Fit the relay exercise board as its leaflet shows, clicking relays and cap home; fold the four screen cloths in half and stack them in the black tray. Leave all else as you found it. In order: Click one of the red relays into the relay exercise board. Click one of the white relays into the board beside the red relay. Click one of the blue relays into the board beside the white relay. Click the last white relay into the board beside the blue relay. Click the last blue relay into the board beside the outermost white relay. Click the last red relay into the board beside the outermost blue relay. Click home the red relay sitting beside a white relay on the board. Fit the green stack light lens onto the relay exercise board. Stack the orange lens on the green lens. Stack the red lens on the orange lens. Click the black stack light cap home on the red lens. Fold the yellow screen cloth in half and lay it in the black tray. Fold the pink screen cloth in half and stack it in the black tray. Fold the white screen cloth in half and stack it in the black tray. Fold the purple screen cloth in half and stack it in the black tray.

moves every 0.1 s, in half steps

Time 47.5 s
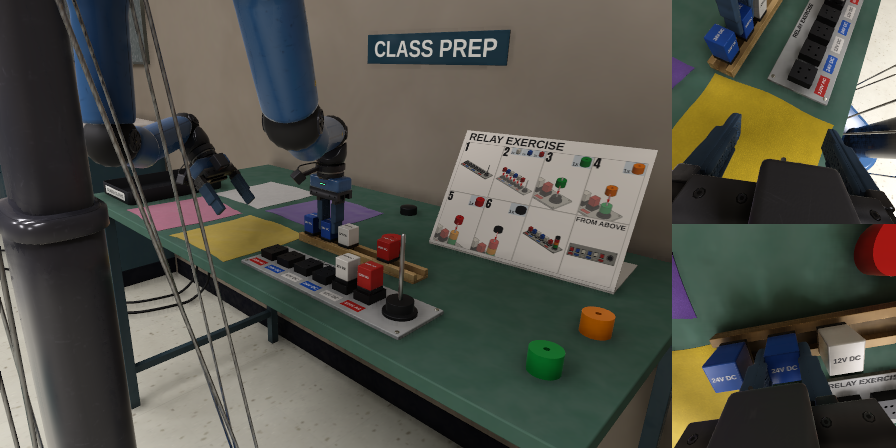C518 R499594536500600500569499428033e484520460 L443581540557574465448500414094e399532481

R498470498
R488462489
R474464476
R463474464
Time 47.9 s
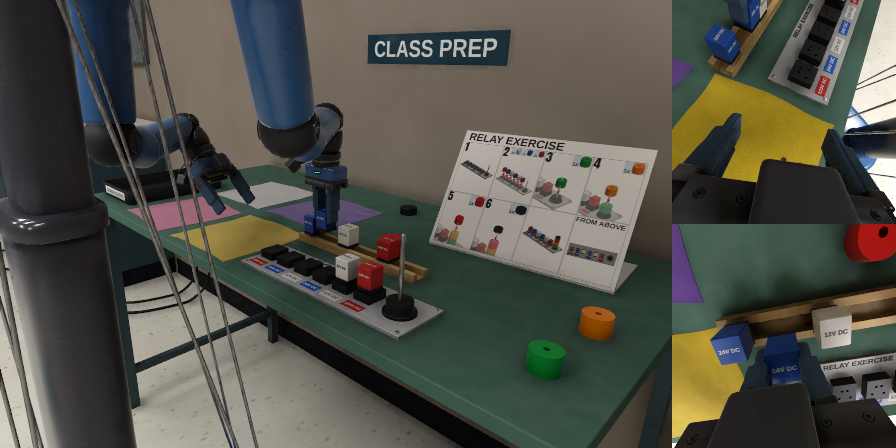C518 R495587533500600500569500428033e482523455 L443581540557574465448500414094e399532481

R459484454
R466490448
R479492444
R496496440
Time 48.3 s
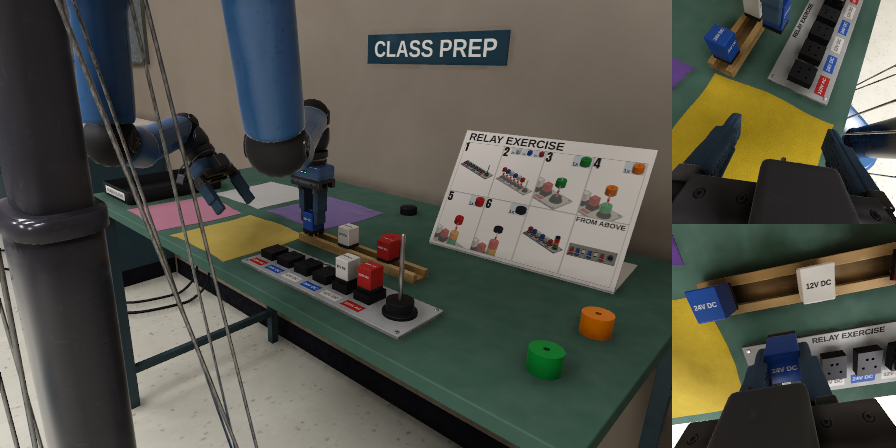C518 R489584521500600500569500428033e479528444 L443581540557574465448500414094e399532481

R511498437
R516500434
R516500432
R516500432
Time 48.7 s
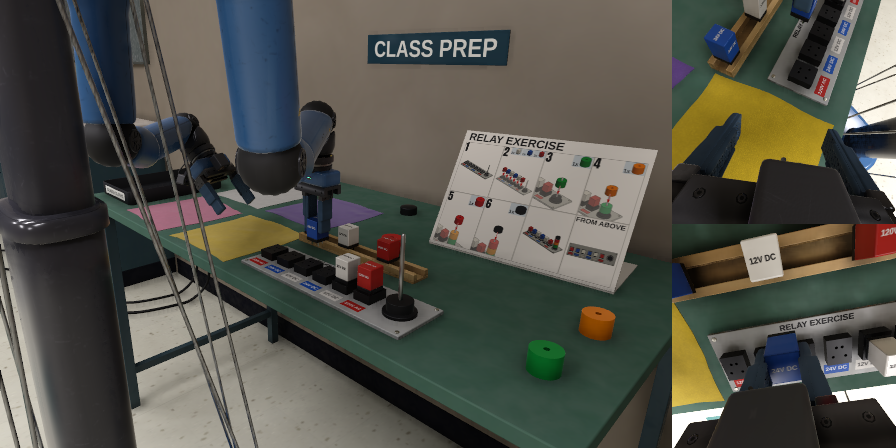C518 R492584507500600500569500428033e478531430 L443581540557574465448500414094e399532481

R516498434
R516498434
R516500434
R516502436
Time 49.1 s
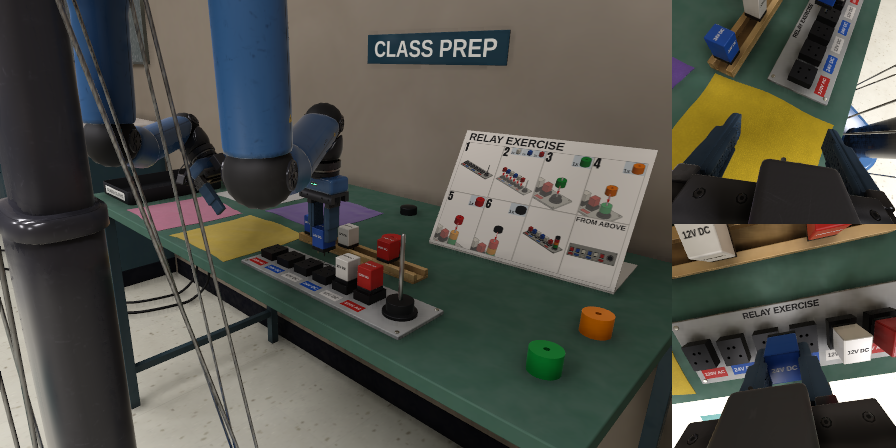C518 R496584492500600500569500428033e476533417 L443581540557574465448500414094e399532481

R514506442
R510516463
R503524486
R500518498
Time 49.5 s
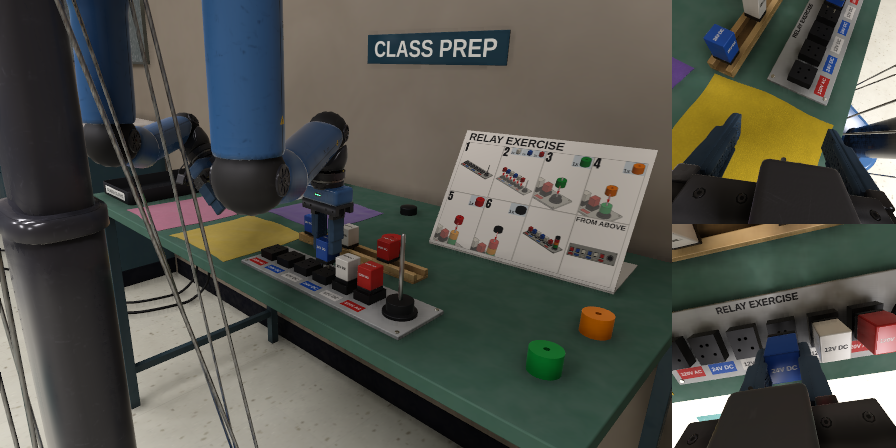C518 R497588485500600500569500428033e473533410 L443581540557574465448500414094e399532481

hold
R500500502
hold
hold
R498500500
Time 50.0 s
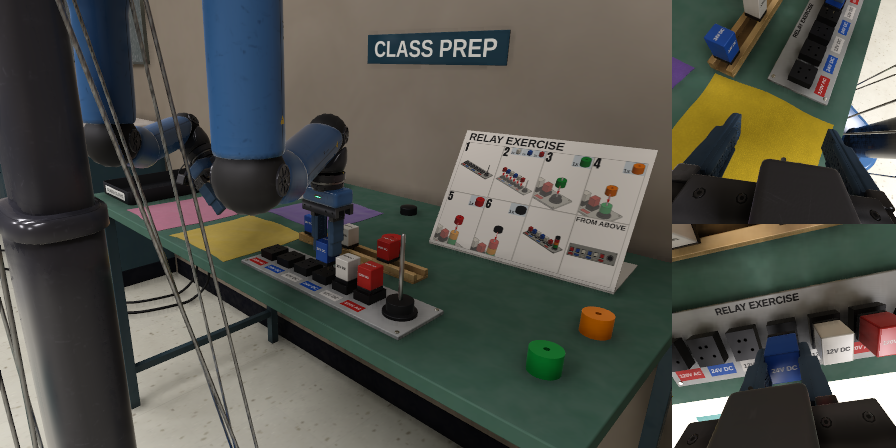C518 R497588486500600500569500428033e473533410 L443581540557574465448500414094e399532481

R496502499
R498506500
R500508500
R500508500
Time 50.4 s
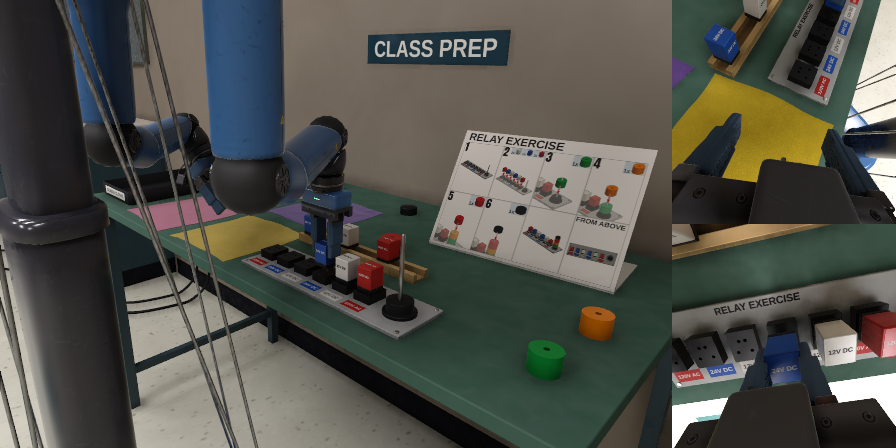C518 R497590486500600500569500428033e473533409 L443581540557574465448500414094e399532481

R500508500
R500508500
R498508502
hold
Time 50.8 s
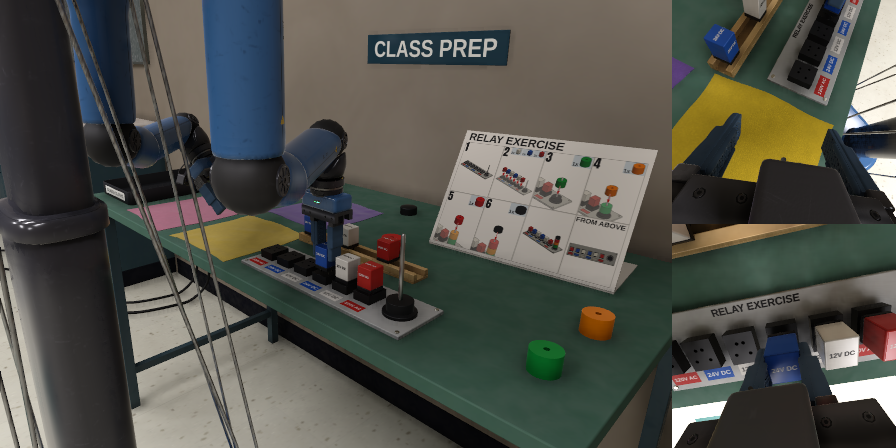C518 R497591485501600499569499428033e474533409 L443581540557574465448500414094e399532481

hold
hold
R498510500
R498514500
R498516502
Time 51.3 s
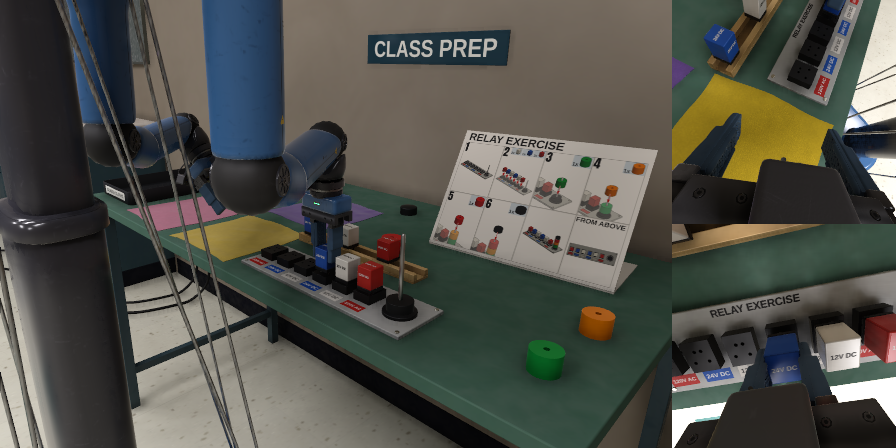C518 R497592485501600500569499428033e473533409 L443581540557574465448500414094e399532481

R498520502
R498522502
R498518502
R498518500
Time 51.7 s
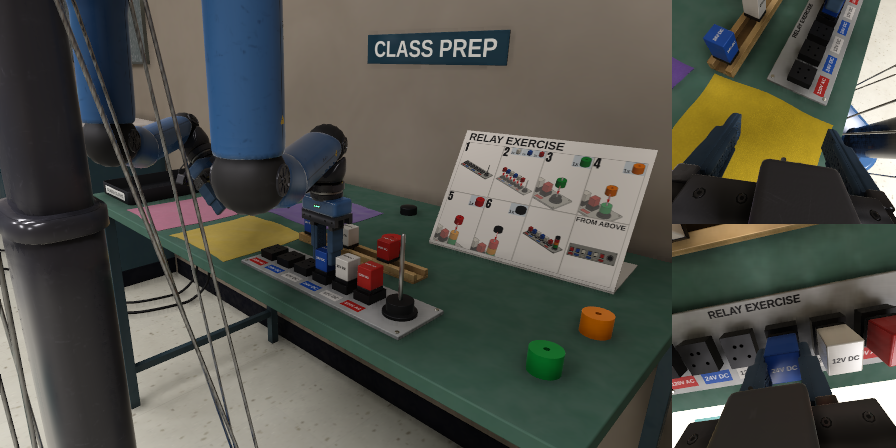C518 R497593485501600499569499428033e474533410 L443581540557574466448500414094e399532481

hold
hold
R498514502
R498512500
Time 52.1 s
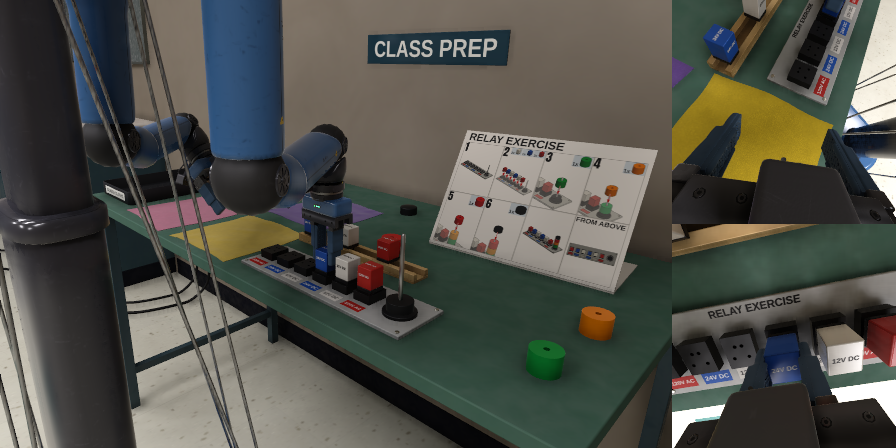C518 R497593485500600499569499428033e474533410 L443581540557574466448500414094e399532481

R498506500
R498502500
R498498502
R498496502
hold
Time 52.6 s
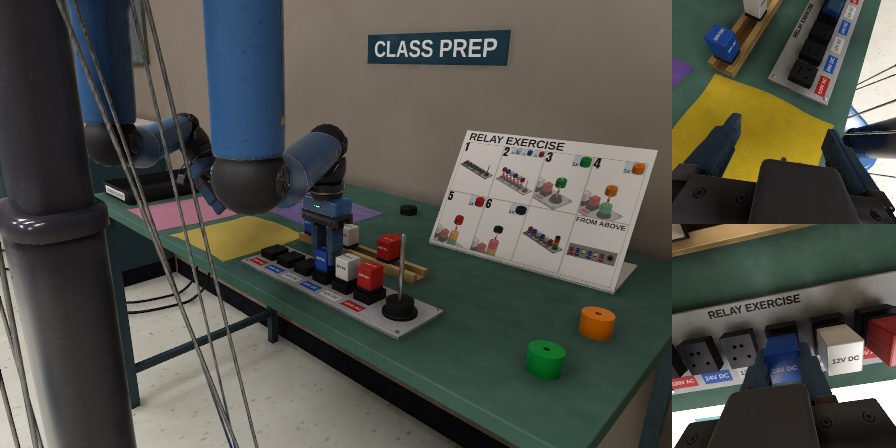C518 R497593485500600499569499428033e473533409 L443581540557574465448500414094e399532481

hold
R498498502
R498500502500500500513
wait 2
R498500500
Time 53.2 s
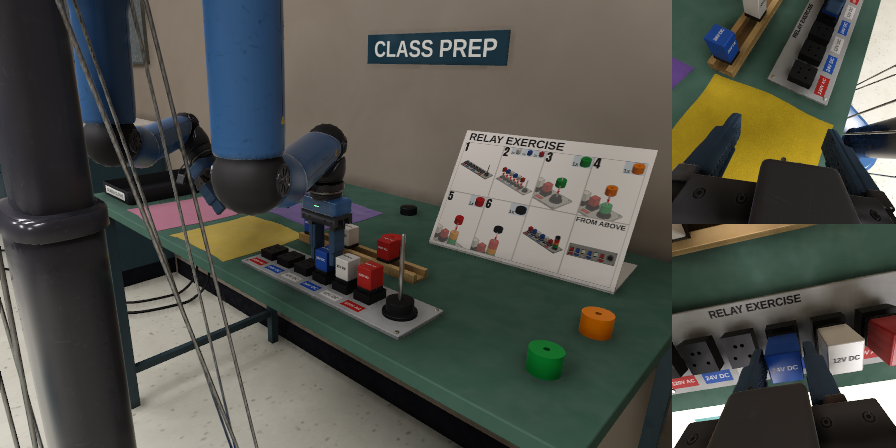C518 R497593486501600499569499428046e474533410 L443581540557574465448500414094e399532481

hold
hold
R500486500
R500470500
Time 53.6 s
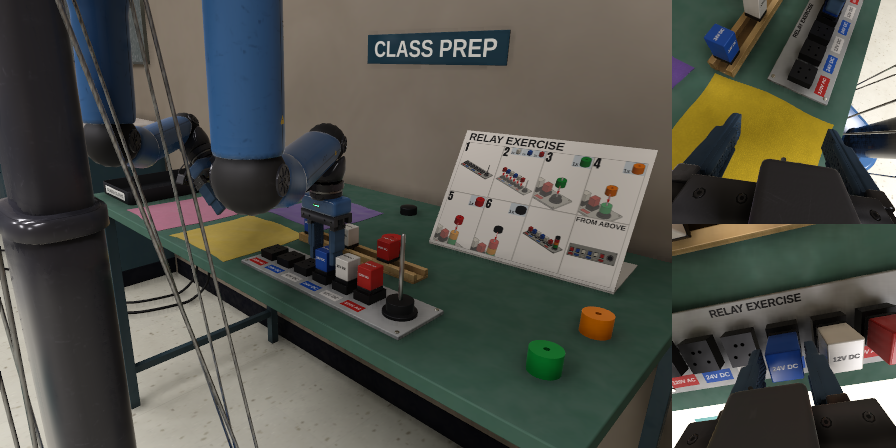C518 R497592486500600499569499428046e473533409 L443581540557574465448500414094e399532481

R500454502
R503446507
R507460524
R513480544
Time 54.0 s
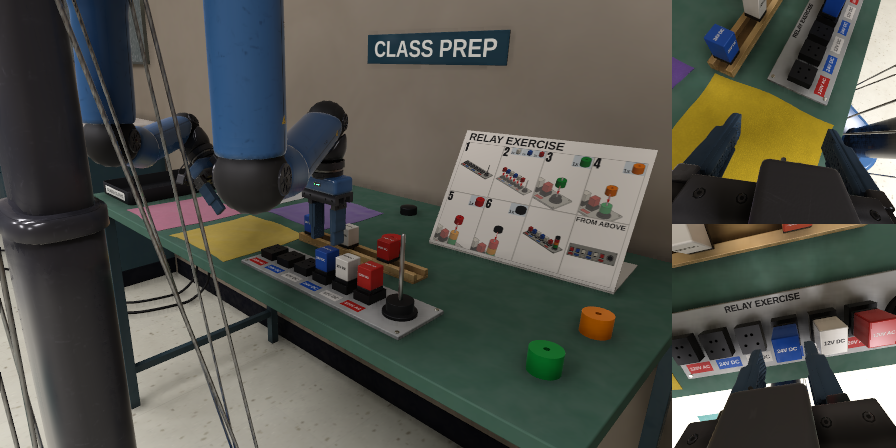C518 R498582488501600500569499428046e474533412 L443581540557574465448500414094e399532481

R519494557
R519500563
R519502565
R519500563
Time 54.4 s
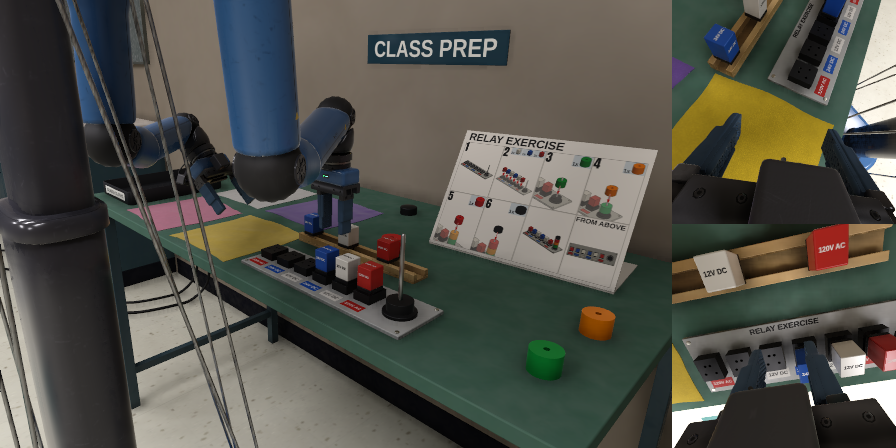C518 R502582501500600499569499428046e478532426 L443581540557574465448500414094e399532481

R519500563502500500500
R519500563
R519500563
R520502561
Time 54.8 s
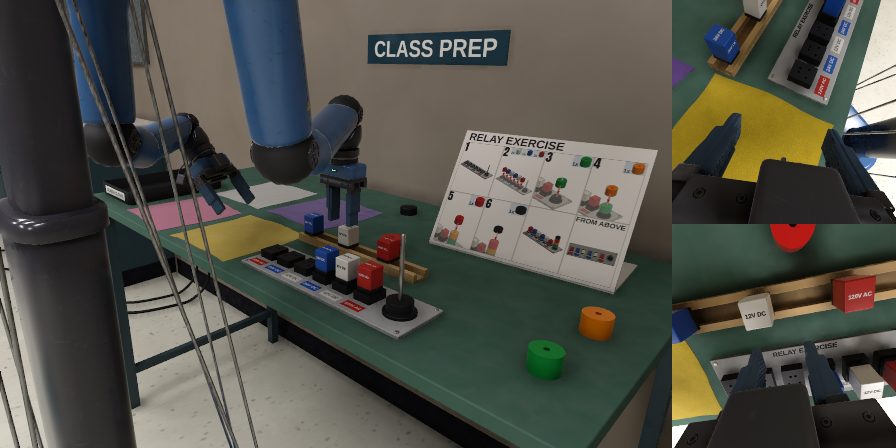C518 R506582515500600500569500428046e483529439 L443581540557574465448500414094e399532481

R519508557
R514516548
R508536530
R504550511
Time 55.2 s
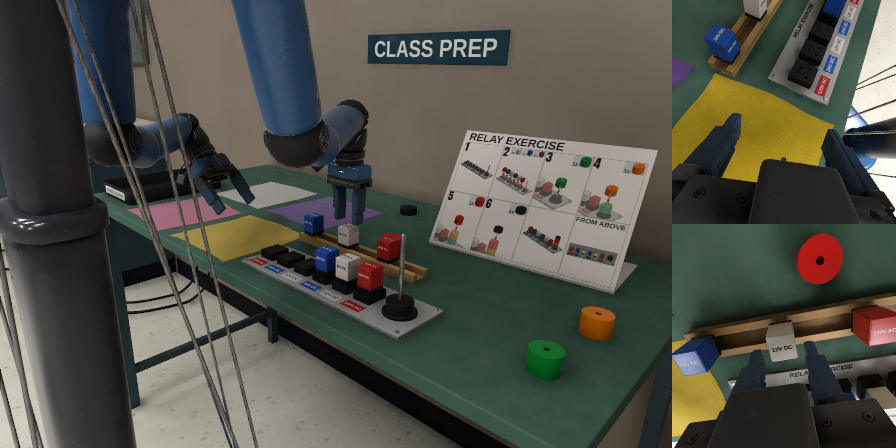C518 R509587526500600499569500428046e486525450 L443581540557574465448500414094e399532481

R500548500
R500536498
R500520500
R500504500
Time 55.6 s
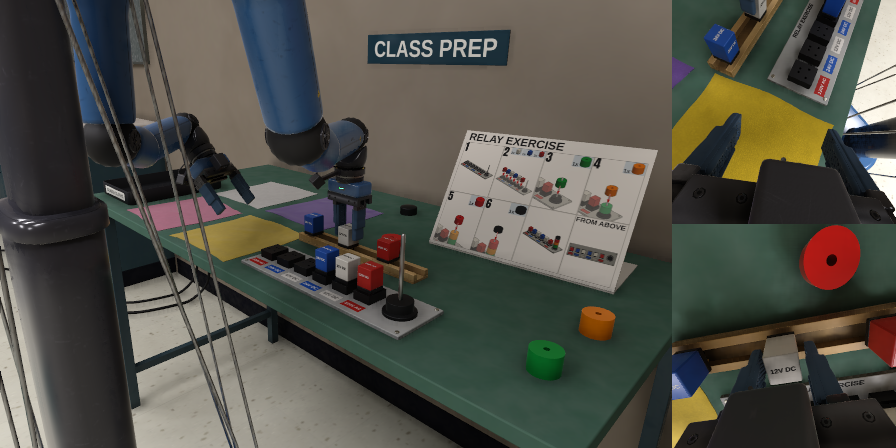C518 R509595526500600500569500428046e486525450 L443581540557574465448500414094e399532481

hold
hold
R498500500500500500460
R500500500500500500460
R500500500500500500460
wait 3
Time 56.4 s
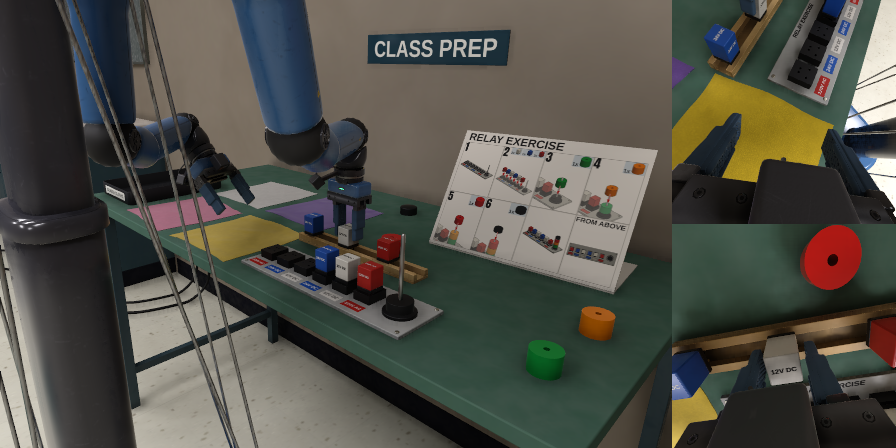C518 R509595526500600500569500428046e486525450 L443581540557574465448500414094e399532481

hold
hold
R500500498500500500466
hold
hold
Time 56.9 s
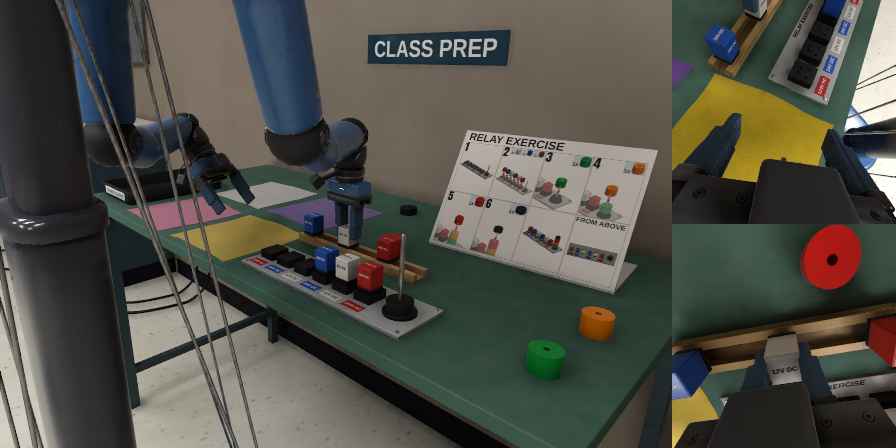C518 R509595526500600500569500428033e486525450 L443581540557574465448500414094e399532481

hold
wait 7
R500484500
R498468498
R484462487
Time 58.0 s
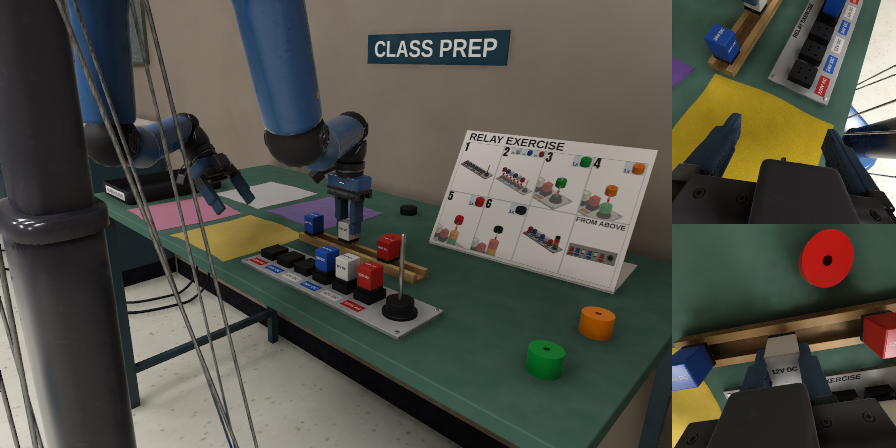C518 R509590525500600500569500428033e486525449 L443581540557574465448500414094e399532481

R469466471
R459474461
R453482451
R452488445
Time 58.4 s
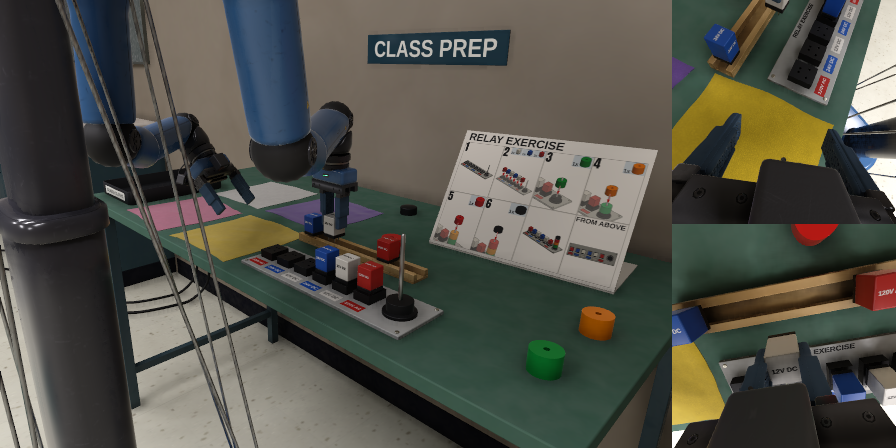C518 R500585516500600500569500428033e481529440 L443581540557574465448500414094e399532481

R455492441
R460496438
R464500437
R466502438
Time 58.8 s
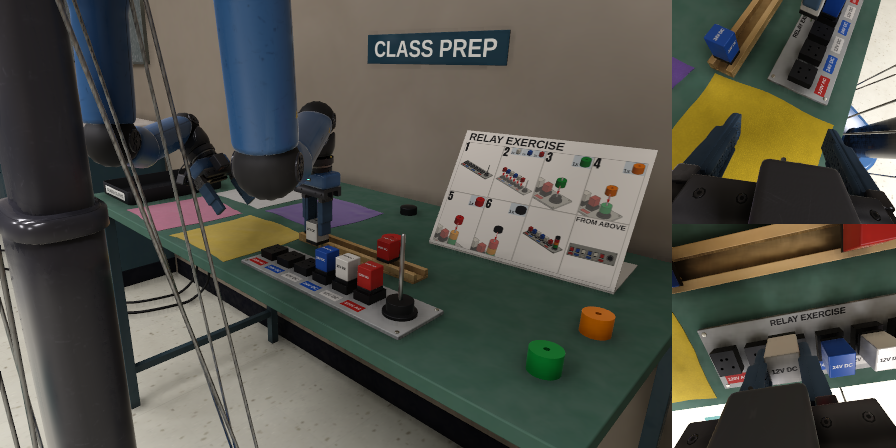C518 R491584502500600500569500428033e477532426 L443581540557574465448500414094e399532481

R467504442
R479516465
R492524488
R498518498
